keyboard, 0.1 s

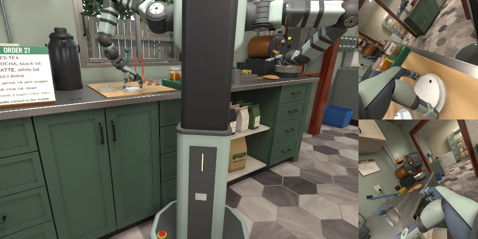R 539 39 1262, -53 18 83, 84 0 54, 81, tips 13 -16 101, 18 94 102, 3 95 103, -11 95 99. L -258 181 1175, 0 100 1, -92 0 -40, 81, tips 12 8 104, 20 -85 106, 5 -87 105, -8 -34 56. Base. Camera 1131, 0 30 95, 100 -1 0

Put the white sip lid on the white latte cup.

R> x1 L> f3
